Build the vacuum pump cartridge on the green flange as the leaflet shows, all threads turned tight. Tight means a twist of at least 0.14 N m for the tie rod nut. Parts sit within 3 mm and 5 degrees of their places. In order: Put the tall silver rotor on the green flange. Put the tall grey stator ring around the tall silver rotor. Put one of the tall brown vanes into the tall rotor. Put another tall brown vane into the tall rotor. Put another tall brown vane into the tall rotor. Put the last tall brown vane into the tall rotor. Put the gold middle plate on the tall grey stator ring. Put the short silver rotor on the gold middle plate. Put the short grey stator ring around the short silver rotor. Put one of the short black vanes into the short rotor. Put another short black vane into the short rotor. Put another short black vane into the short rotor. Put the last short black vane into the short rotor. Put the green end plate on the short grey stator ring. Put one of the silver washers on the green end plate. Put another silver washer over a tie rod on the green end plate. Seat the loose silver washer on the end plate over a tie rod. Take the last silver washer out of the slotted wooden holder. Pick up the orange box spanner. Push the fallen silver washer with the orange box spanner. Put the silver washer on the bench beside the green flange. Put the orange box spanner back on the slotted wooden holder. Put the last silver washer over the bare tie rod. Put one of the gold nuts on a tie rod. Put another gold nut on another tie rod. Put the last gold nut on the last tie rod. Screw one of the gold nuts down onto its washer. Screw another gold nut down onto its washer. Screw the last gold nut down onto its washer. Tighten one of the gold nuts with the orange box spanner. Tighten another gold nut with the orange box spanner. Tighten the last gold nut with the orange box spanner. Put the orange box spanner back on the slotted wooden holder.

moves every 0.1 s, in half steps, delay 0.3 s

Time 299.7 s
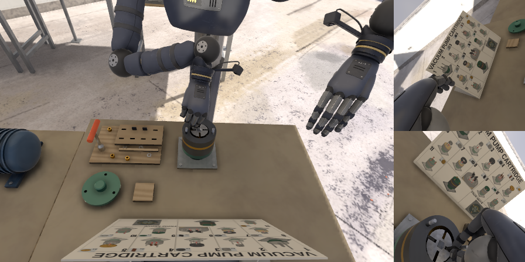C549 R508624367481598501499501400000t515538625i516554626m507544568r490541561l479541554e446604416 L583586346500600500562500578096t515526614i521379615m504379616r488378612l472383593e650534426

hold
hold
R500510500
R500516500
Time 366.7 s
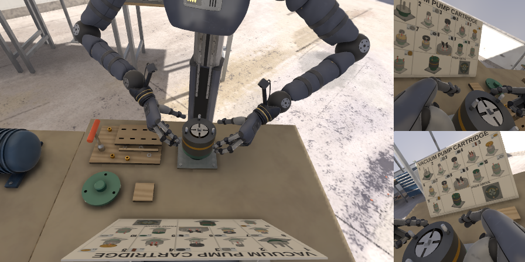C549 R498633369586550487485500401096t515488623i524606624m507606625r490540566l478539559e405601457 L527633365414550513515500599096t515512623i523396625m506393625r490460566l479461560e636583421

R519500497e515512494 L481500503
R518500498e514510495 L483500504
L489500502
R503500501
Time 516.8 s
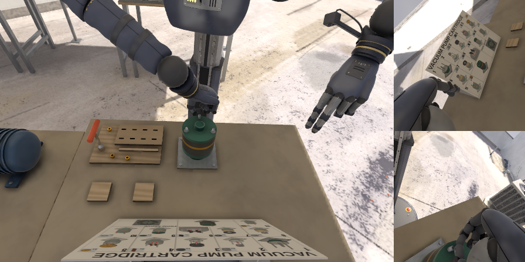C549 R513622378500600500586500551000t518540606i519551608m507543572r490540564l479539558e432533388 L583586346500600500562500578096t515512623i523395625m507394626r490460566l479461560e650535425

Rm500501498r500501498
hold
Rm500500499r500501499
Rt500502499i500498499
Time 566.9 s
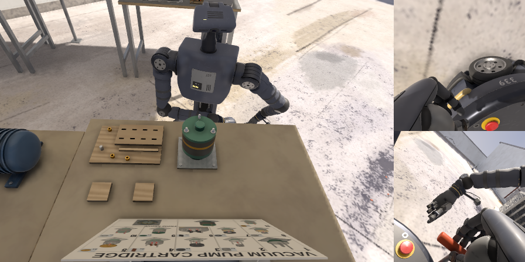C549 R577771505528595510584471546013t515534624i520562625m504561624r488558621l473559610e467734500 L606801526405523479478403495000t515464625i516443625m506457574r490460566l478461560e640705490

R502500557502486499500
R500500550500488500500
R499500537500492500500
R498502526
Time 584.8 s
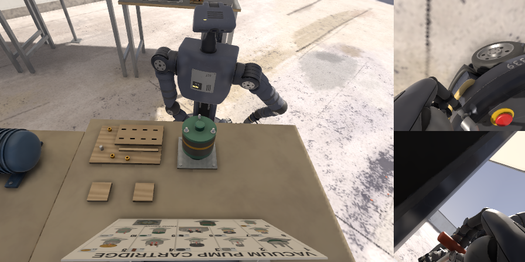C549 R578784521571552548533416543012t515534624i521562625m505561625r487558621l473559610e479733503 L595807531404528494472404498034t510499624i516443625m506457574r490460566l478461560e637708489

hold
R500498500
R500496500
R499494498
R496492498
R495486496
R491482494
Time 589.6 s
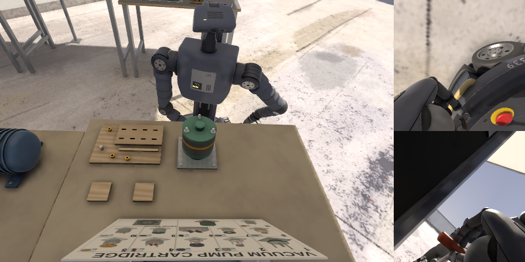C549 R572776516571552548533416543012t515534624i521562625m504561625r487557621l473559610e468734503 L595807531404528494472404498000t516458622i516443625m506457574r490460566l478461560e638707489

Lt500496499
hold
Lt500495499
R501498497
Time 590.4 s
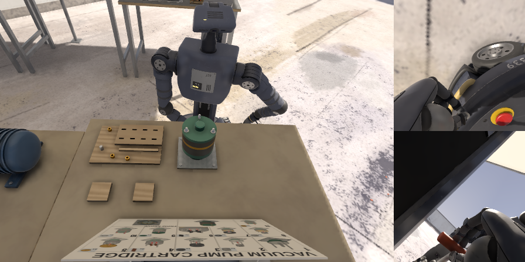C549 R572776515571552548533416543012t515534624i521561625m504561624r487558621l473559610e468734502 L595806531404528494472404498000t516453622i516440626m506457574r490460566l478461560e638707489

R485488457497504507500e474496476 L503492501
R483488454497506507500e470496474 L504490502
R482486449497510509500 L507486503t500498499
R480486446496512512500 L512484504
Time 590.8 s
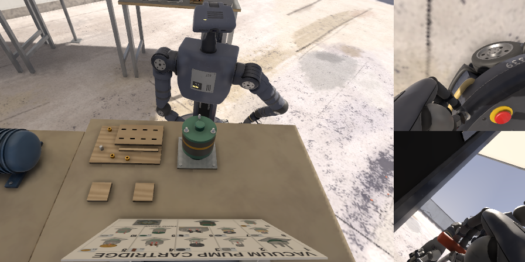C549 R569774506569556545538418543012t515534624i521561625m504561624r487558621l473559610e464733498 L596805531404528494472404498000t516451622i516441626m506457574r490460566l478461560e639706488

R480484441493514512500 L518484505
R478486440495516513500 L520482508
R477484438496518515500 L523482509
R475482438494522516500 L523486509
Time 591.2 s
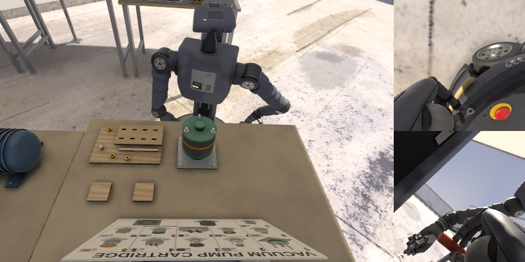C549 R564771492567564536550424542012t515534624i521561625m504561624r487558621l473559610e456732494 L599801532404528494472404498000t516451622i515440626m506457574r490460566l478461560e641704488

R472482437493524514500e451486485 L521490505
R470484438494526516500 L516492506
R469484436494528516500t502513496r500499500 L512494504
R467482438494528516500 L507498503
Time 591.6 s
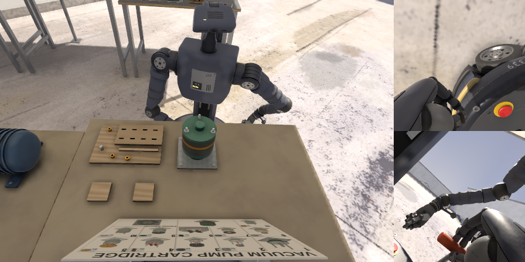C549 R558768478564574522565433535012t515534624i521561625m504561624r487558621l473559610e446730491 L604799534404528494472404498000t516451622i515440626m506457574r490460566l478461560e642702488

R464484440494528516500 L504500502
R462484441494530516500
R460484445496532515500t502514495i499489496m500497499r500499500l500499500
R457484447496532515500
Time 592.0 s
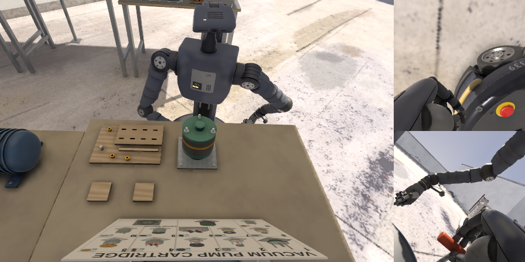C549 R550765464557582505580444522012t515534624i521561625m504561624r487557621l473559610e437726488 L605798534404528494472404498000t516451622i515440626m506457574r490460566l478461560e643702488

R456486450497530514500
R457486454498528511500
R456488460498528511500m500497500r500498499
R454490464498528511500
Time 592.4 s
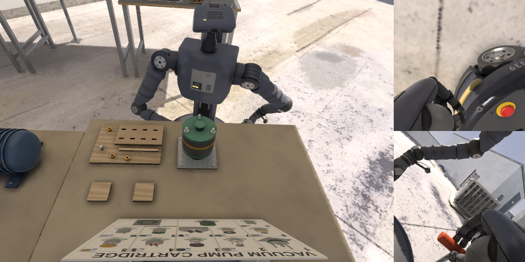C549 R542762453548587492588452506012t515534624i521561625m504560624r487557621l472558610e429722490 L605798534404528494472404498000t516451622i515440626m506457574r490460566l478461560e643702488

R453490469498524508500
R453490474499522506500
R457490479501520504500
R459492482501518504500
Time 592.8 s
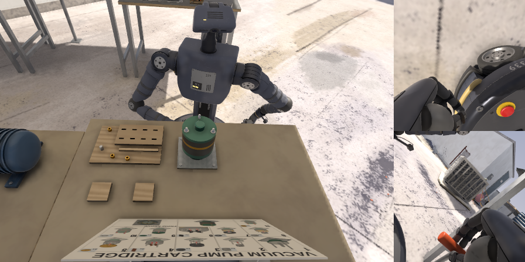C549 R530759443538591481590459486012t515534624i521561625m504560625r487555620l472558610e424721496 L605798534404528494472404498000t516451622i515440626m506457574r490460566l478461560e643702488

R461492485499516503500
R462492490498514501500
R465494495498512501500
R471496496498510501500
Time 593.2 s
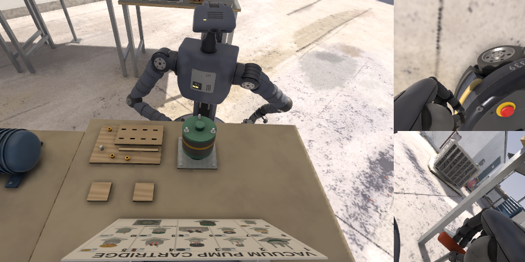C549 R522758440533592477589462475012t515534624i521561625m504560625r487555620l472558610e421719502 L605798534404528494472404498000t516451622i515440626m506457574r490460566l478461560e643702488

R483496497500506500500
hold
hold
R500500500
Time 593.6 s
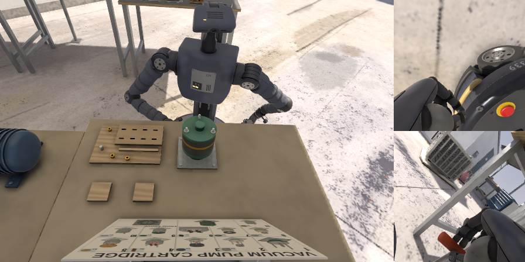C549 R516757439531592474587462469012t515534624i521561625m504560625r487555620l472558610e418717506 L605798534404528494472404498000t516451622i515440626m506457574r490460566l478461560e643702488

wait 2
Rt501514496i500490497r500500501
R500496500 L500496500
R500490500e503492501 L500490500e499492498
R500482500t501515495m500496498r500498500l500499500e503482501 L500484500e497484499
R500476500e503476501 L500478500e497478502
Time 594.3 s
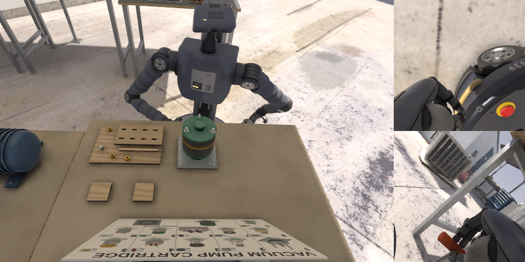C549 R516757439531592475587462469012t515534624i521561625m504560625r487555621l472558610e418717506 L605798534404528494472404498000t516451622i515440626m506457574r490460566l478461560e643702488

R500472500e500472500 L500472500e498472501
R500466500e500466500 L500466500e498466501
R500460500m500497499r501500500e500460500 L500460500e500460500
R500454500e500458500 L500454500e502456499
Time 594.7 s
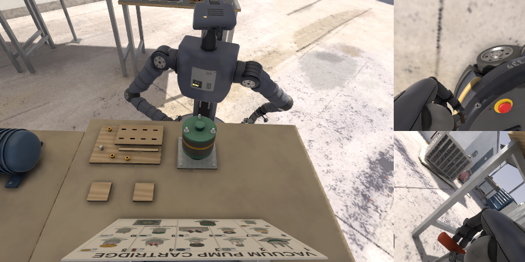C549 R516753439531592475587462469012t515534624i522561625m504560625r487555622l472558610e418712507 L605794534404528494472404498000t516451622i515440626m506457574r490460566l478461560e643697488

R500448500e499458498 L500450500e505452497
R500448500e499458498 L500450500e505454497
R500456500i499489496r500498499e500460500 L500456500e502458499
R498462501e500460500 L502462499e498462501
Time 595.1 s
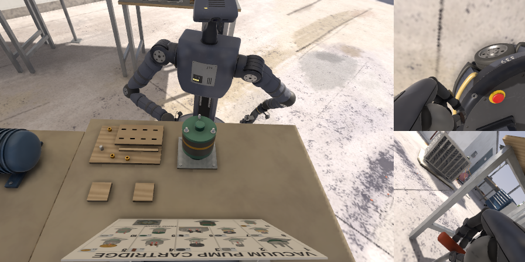C549 R516743438531592475587462469012t515534624i522561625m504560625r488555622l472557610e418703507 L605784534404528494472404498000t516451622i515440626m506457574r490460566l478461560e643687488

R500462500e500460500 L500462500e498462501
R500460500e500460500 L500460500e498460501
R500460500e500460500 L500460500e500460500
R500458500e500460500 L500458500e500460500
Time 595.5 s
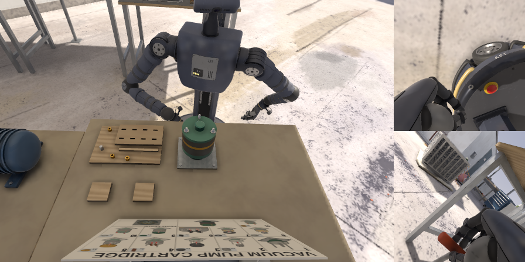C549 R516732438531592475587462469012t515534624i521561625m504560625r488555621l472557610e418694507 L605773534404528494472404498000t516451622i515440626m506457574r490460566l478461560e643678488

R500460500e500460500 L500460500e498460501
R500458500e500458500 L500460500e500458500
R501460502e500458500 L500460500e498460501
R500456500e500458500 L500458500e500458500
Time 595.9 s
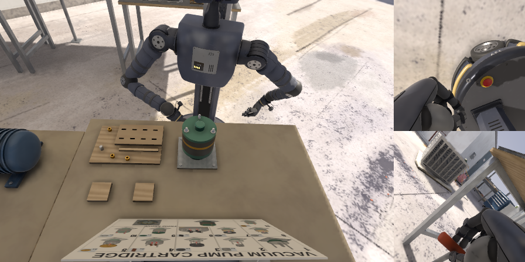C549 R516724438531592475587462469012t515534624i521561625m504560625r488555621l472557610e418685507 L605765534404528494472404498000t516451622i515440626m506457574r490460566l478461560e643669487

R500458500e500458500 L500458500e500460500
R500456500e500458500 L500456500e500458500
R498458501e500458500 L499458498e500458500
R498460501e500460500 L500460500e498460501
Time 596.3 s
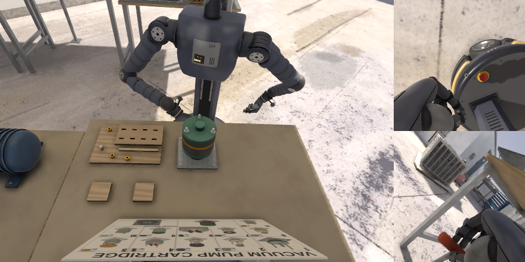C549 R516714438531592475587462469012t515534624i521561625m504560625r488555621l472557610e418675507 L605755534404528494472404498000t516451622i515440626m506457574r490460566l478461560e643660487

R500462500e500460500 L500462500e498462501
R500456500e501460497 L500458500e500458500
R500456500e500460500 L500458500e501458502
R500460500e500460500 L500460500e498460501
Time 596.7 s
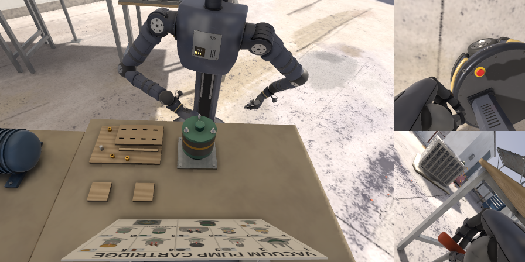C549 R515705439531592475587462469012t515534624i521561625m504560625r488555621l472557610e418666507 L605746534404528494472404498000t516451622i515440626m506457574r490460566l478461560e643650487

R500458500e500460500 L500458500e500460500
R500458500e500460500 L500460500e500460500
R500460500e500460500 L500462500e498462501
R500460500e500460500 L500460500e498460501
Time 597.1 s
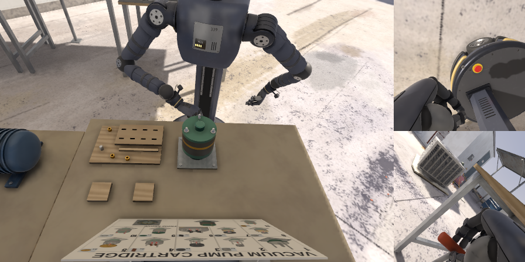C549 R516696439531592475587462469012t515534624i521561625m504560625r488555621l472557610e418657507 L605737534404528494472404498000t516451622i515440626m506457574r490460566l478461560e644641487

R500458500e500458500 L500456500e500458500
R500456500e500458500 L500456500e500458500
R498458501e500458500 L500458500e498460501
R500460500e500458500 L500460500e499460503
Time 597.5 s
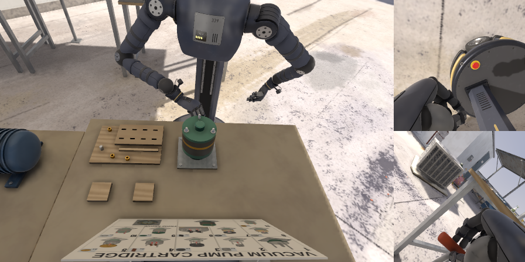C549 R516688438531592475587462469012t515534624i521561625m504560625r488555621l472557610e418648507 L605729534404528494472404498000t516451622i515440626m506457574r490460566l478461560e644632487

R500458500e499458498 L500458500e499458503
R500456500e499458498 L500458500e500458500
R500456500e500460500 L500458500e500460500
R500460500e500460500 L500460500e498460501
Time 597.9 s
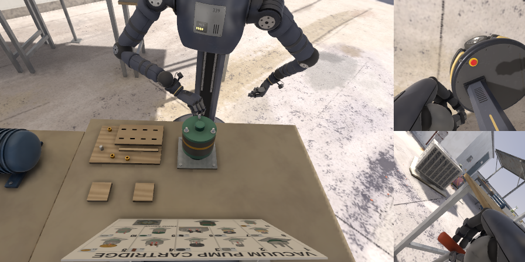C549 R516679439531592475587462469012t515534624i521561625m504560625r488555621l472557610e418639507 L605720534404528494472404498000t516451622i515440626m506457574r490460566l478461560e643623488

R500460500t502515495r500498499e500458500 L500460500e498460501
R498458501e500458500 L498460501e498460501
R498458501e500460500 L500460500e500460500
R500460500e500462500 L500462500e498462501
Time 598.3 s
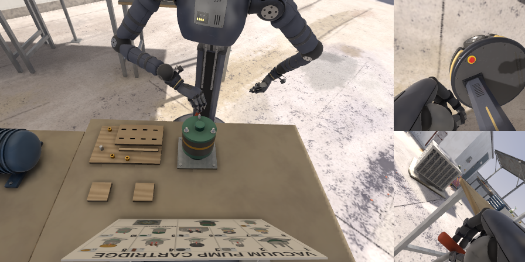C549 R516669438531592475587462469012t515534624i521561625m504560625r488554621l472557610e418630507 L605709534404528494472404498000t516451622i515440626m506457574r490460566l478461560e643614487

R500466500e502462499 L500466500e497464502
R500472500e502462499 L500472500e492470506
R500480500e502472499 L500480500e495478503
R500486500e502484499 L498486501e498486501
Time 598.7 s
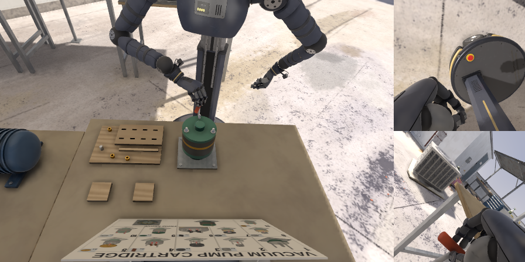C549 R515660438531592475587462469012t515534624i521561625m504560625r488554621l472557610e418621507 L605701534404528494472404498000t516451622i515440626m506457574r490460566l478461560e643605488

R500492500e500494500
Re500498500 L500496500
hold
hold
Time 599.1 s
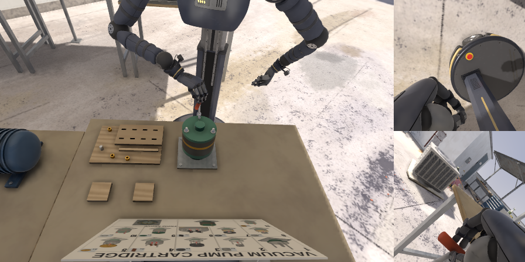C549 R516657438531592475587462469012t515534624i521561625m504560625r488554621l472557610e418617507 L605698534404528494472404498000t516451622i515440626m506457574r490460566l478461560e642602488

R498496501
R496482501498502501500t501514496i499490497
R490468500497504502500t501513496i499491497m501498499
R487460499494506502500t501512496r500499499
R483456497494506502500t501512497i499492497m500498500
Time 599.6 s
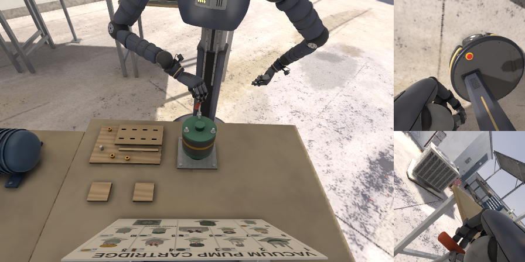C549 R515657439531592474587462469012t515534624i521561625m504560625r488554621l472557610e418616507 L605698534404528494472404498000t516451622i515440626m506457574r490460566l478461560e642602488

R479452495496508501500
R474450491497510502500m500499500r500501501
R471450486495512503500
R465450480494514502500t501511497i500492498m500498499
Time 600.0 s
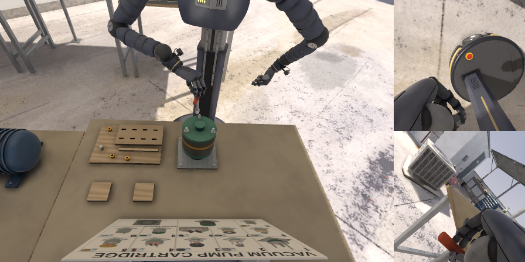C549 R512647438528591469586462467012t515533624i521561625m504560625r488553620l472557610e416615510 L605698534404528494472404498000t516451622i515440626m506457574r490460566l478461560e642602488

R459450475496518501500
R454452468496522501500
R449454460497526502500
R443456452497530502500
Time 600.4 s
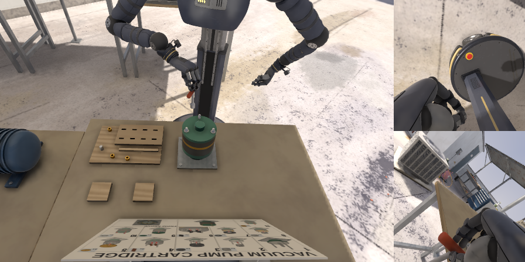C549 R503635433523590463582462458012t515534625i521561625m504560625r488554621l472557610e414613512 L605698534404528494472404498000t516451622i515440626m506457574r490460566l478461560e642602488

R437458443497536502500m500497499r500499500l500499500
R432464440498540501500t501505498i500499500
R428466433498548501500t499497502i501502502m500499501r500497500l500496500
R426470427497554502500t499498502i501500502m500497501
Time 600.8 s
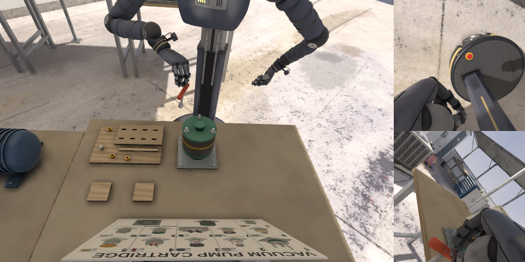C549 R491626422513589457571461441000t516543622i520554624m504558624r488554621l472557610e414613512 L605698534404528494472404498000t516451622i515440626m506457574r490460566l478461560e642602488

R426474422498560501500i500498501m500497501
R423478419499566503500t500502501i500495500m500495500
R425480418499568503500t500501500i500497500m500499500
R455490448499544503500t501505498i500496498m500499499
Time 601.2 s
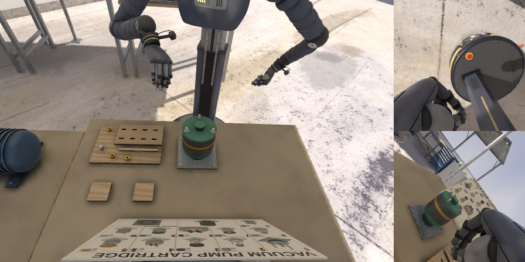C549 R474619407495589454543461418000t515541624i521555626m504555625r488551621l472554610e424620506 L605698534404528494472404498000t516451622i515440626m506457574r490460566l478461560e642602488

R486498483t501510497i499494498m500498499
Rt501511496i499494498m500497499
R501500502500500500500t501503499i500497499m500499500
R503500501i500497499
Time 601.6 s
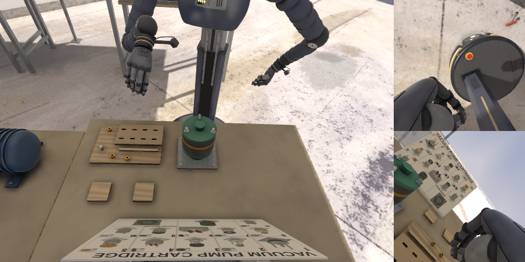C549 R463616395479589459515461409000t515543624i521553625m504553625r488551621l472553610e434626496 L605698534404528494472404498000t516451622i515440626m506457574r490460566l478461560e642602488

R502500499
hold
hold
hold
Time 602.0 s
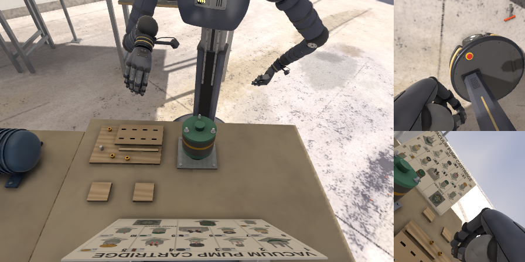C549 R463616396479589459515461409000t515543624i521553626m504552625r488551621l472553610e435626496 L605698534404528494472404498000t516451622i515440626m506457574r490460566l478461560e642602488

hold
hold
R502502513499490496500
R503506529499480491500t500496501i500504500m500506501r499506501l499506500
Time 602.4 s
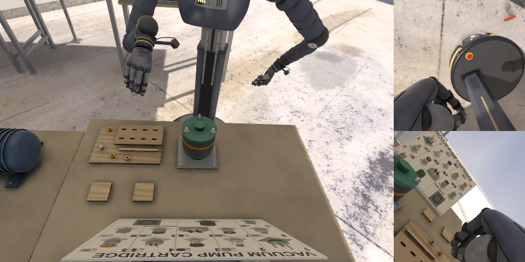C549 R463616396479589459515461409000t515543624i521553626m504552625r488551621l472553610e435626496 L605698534404528494472404498000t516451622i515440626m506457574r490460566l478461560e642602488

R506508544497472488500t500485501i501516501m500514501r500512501l499513501
R510510554497464485500t500479501i501519500m500515500r500521501l500520500
R515516558496458483500t500482500i499515500m500514500r501516500l501514500
R520522561495456482500i499507499m500509500l501508499
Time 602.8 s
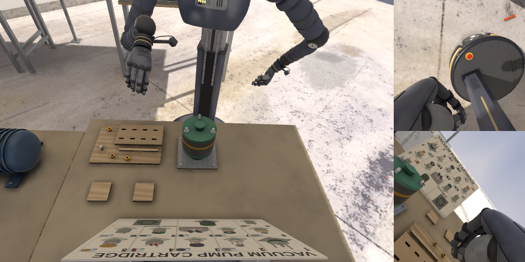C549 R464617400488589457522460411000t515541624i521555626m504555625r487555622l472557610e428623505 L605698534404528494472404498000t516451622i515440626m506457574r490460566l478461560e642602488

R524530561497454481500r500503499l501504499
R527532557495456482500
R522528543495466486500m500501500
R519524531498476489500r500501500
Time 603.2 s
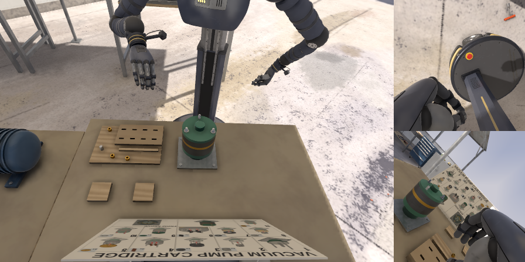C549 R470622415517587454546452425037t515521625i521573625m504572625r488573622l472574609e410607521 L605698534404528494472404498000t516451622i515440626m506457574r490460566l478461560e642602488

R519522524498480489500
R521520524496480491500e463444470
R515522522498484494500e475460474
R512522518499486496500e502502499
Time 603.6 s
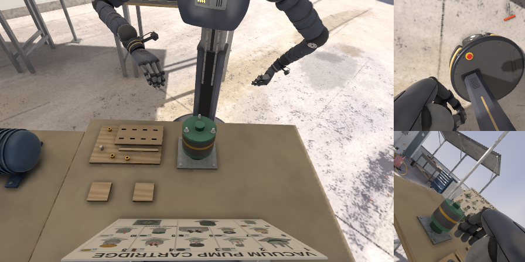C549 R474627422533584457555446437038t515520625i521573625m504573625r488574621l473576609e398590521 L605698534404528494472404498000t516451622i515440626m506457574r490460566l478461560e642602488

R516520516498486494500e525540522
R518516516497486492500e536552531
R516516516496486493500e537550530
R516518516497486495500e536544524
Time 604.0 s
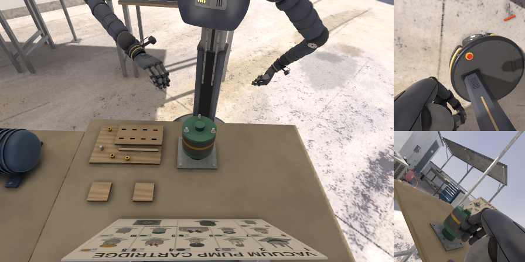C549 R478632426542582460560442444038t515520625i521573625m504573625r488574622l473576609e397590520 L605698534404528494472404498000t516451622i515440626m506457574r490460566l478461560e642602488

R517522515497486495500
R531538520496478491500
R549558530493468486500
R558568528492466484500
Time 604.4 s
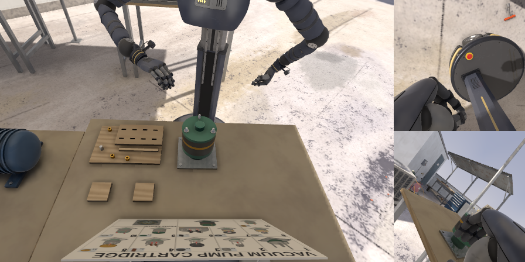C549 R482635430549578462562438452038t515520625i521573625m504573625r488574622l473576609e405600526 L605698534404528494472404498000t516451622i515440626m506457574r490460566l478461560e642602488

R560570520493468486500
R554564512495474489500
R547556505496480491500e540538466
R536546500497486495500
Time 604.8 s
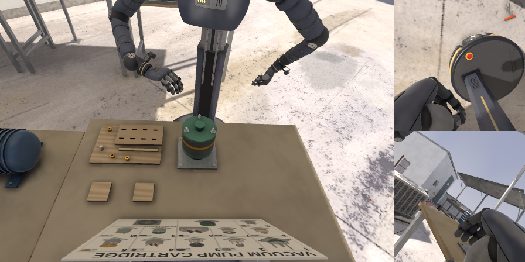C549 R493648436565570471564429470038t515520625i521573625m504573625r488574622l473576609e420615524 L605698534404528494472404498000t516451622i515440626m506457574r490460566l478461560e642602488

R528534498498490497500
R516520499499494498500
hold
R500500500500500500500
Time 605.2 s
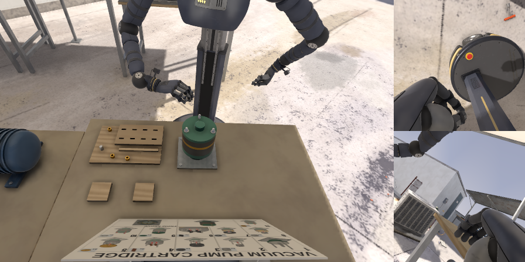C549 R503659437573565478563424482038t515520625i521573625m504573625r488574622l473576609e428622518 L605698534404528494472404498000t516451622i515440626m506457574r490460566l478461560e643602488

hold
hold
R500502500 L500502500
R500508500e499506498 L500508500e500508500
